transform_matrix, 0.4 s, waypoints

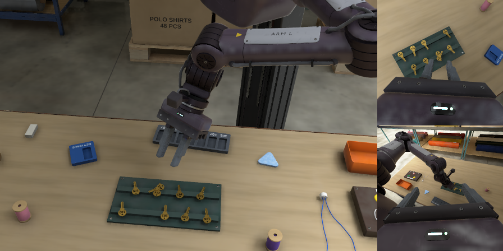R 317 71 437, 13 87 -48, 99 -16 -1, 110. L 451 303 98, 51 15 -85, 35 -93 5, 32. Camera 731 848 721, -39 -65 -65, -86 51 2
right matrix: 0.081 0.988 0.133 0.317 0.471 -0.156 0.869 0.071 0.879 -0.008 -0.478 0.437; gripper: 0.110
left matrix: 0.784 0.351 0.511 0.451 0.322 -0.935 0.149 0.303 0.530 0.048 -0.846 0.098; gripper: 0.032

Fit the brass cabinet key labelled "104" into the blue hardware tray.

right matrix: 0.079 0.988 0.133 0.316 0.469 -0.154 0.869 0.071 0.879 -0.006 -0.476 0.437
left matrix: 0.793 0.405 0.456 0.460 0.349 -0.915 0.204 0.303 0.500 -0.002 -0.866 0.075; gripper: 0.033
